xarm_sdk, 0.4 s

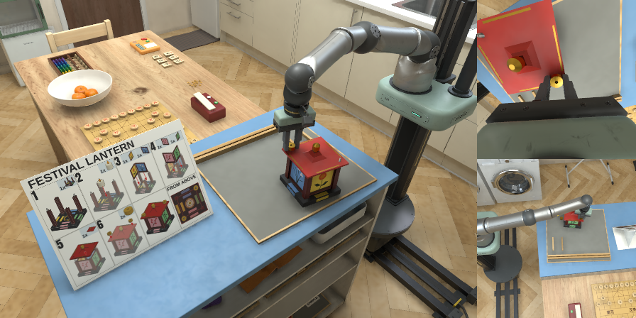R 755 74 161, 0 1 -100, 95 -30 0, 24. Base. Camera 1400 706 858, -44 -62 -65, -82 58 1
arm.set_servo_cartesian([755.3, 74.0, 160.6, 180.0, -0.4, 72.5])
arm.set_gripper_position(186)
base.move(0.0, 0.0, 0.0)

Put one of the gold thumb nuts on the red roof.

arm.set_servo_cartesian([754.1, 73.5, 158.5, 180.4, -0.3, 18.7])
arm.set_gripper_position(0)
